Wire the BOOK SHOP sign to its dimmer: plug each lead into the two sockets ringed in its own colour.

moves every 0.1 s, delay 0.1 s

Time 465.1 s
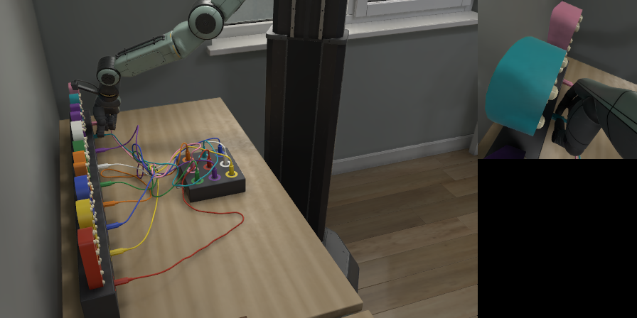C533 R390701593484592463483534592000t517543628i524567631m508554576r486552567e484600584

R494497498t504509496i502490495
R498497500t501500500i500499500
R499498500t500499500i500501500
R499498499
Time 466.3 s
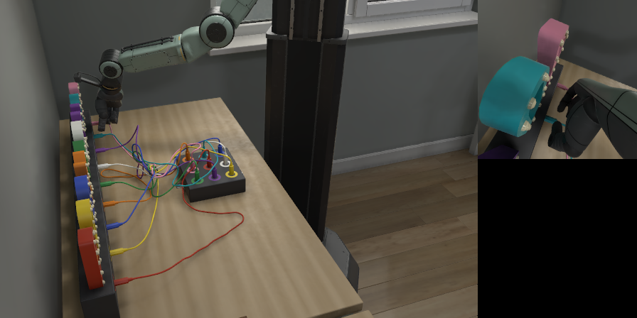C533 R393695596484591463482534592012t520535628i523578630m508553583r486548575e494607585

R512492506t501500500i500499500m500499505
R507496503
R503499502r500500501
hold
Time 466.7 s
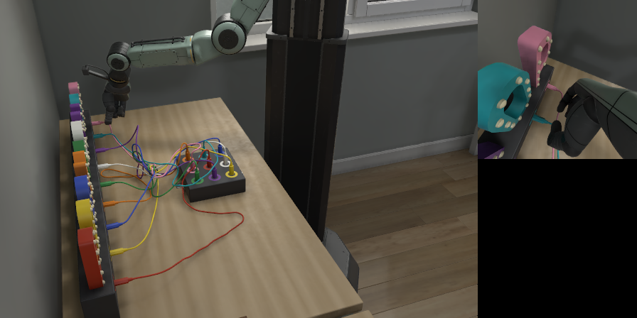C533 R398691598484591463482534592010t522536629i524577630m508552589r486548579e501611585

hold
hold
R500493500t500498500i499502500
R500486500t500494500i499506500
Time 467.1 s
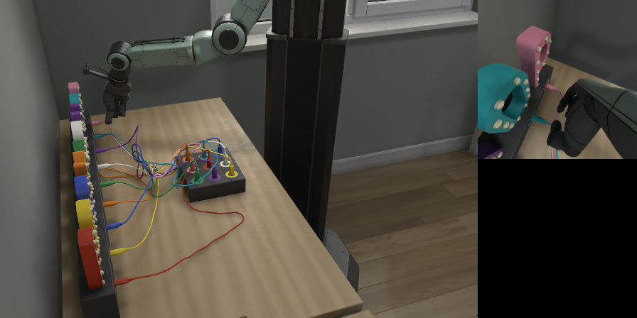C533 R398691599484591463482534592010t522536629i524577630m508552590r486548580e501611586

R500479500500500503500t500491500i499509500
R502476499500500507500t500489500i499510500
R505474499501500513500t500491502i499508502
R509475499501500516500t499495502
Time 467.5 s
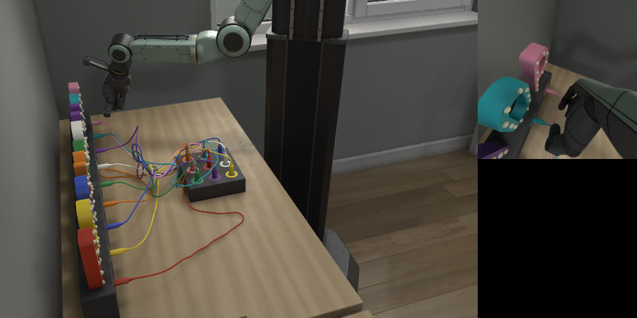C533 R398683599479591463480533592024t522527629i522586630m508552590r486548580e506614585

R511476499501500515500
R511479499501500511500
R508485499500500506500
R505490500
